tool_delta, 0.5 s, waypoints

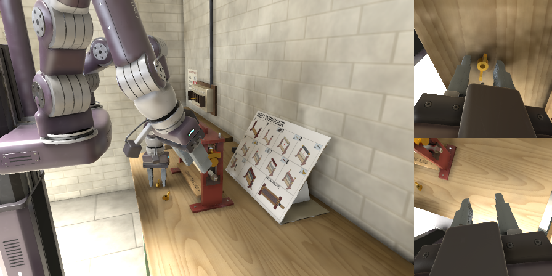R -24 222 528, 38 84 40, 71 1 -70, 40. L -197 478 929, 0 100 0, 100 0 0, 40. Base. Camera 499, 0 30 95, 100 1 0

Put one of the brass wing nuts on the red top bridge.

R501500500 L500500502500500500468
